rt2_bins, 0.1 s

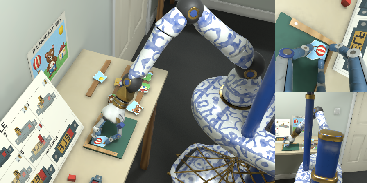R 372 495 32, 9 58 -81, 92 27 29, 43, tips 0 -29 146, 26 15 147, -26 15 147. Camera -217 1093 1164, 41 -56 -72, -78 -63 5

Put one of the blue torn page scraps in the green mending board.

0 129 130 128 128 128 128 178 128 128 128 128 128 128 128 128 128
